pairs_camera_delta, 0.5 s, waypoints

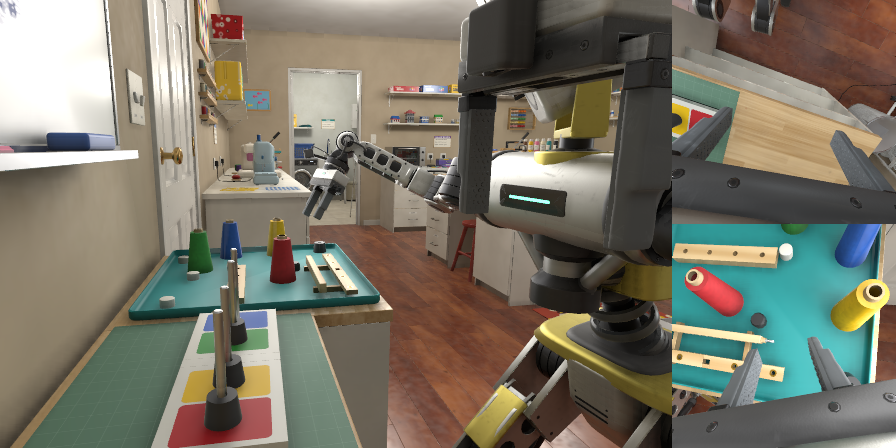R -61 -30 1120, -44 89 -12, -51 -15 85, 52. L 122 -10 259, 0 98 18, 31 17 -94, 110. Base. Camera 304, 0 -98 -18

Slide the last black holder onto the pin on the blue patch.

R: position x=+16 y=+37 z=+105 rotation rx=+0.5 ry=-4.7 rz=-0.7 | L: position x=+0 y=+0 z=+0
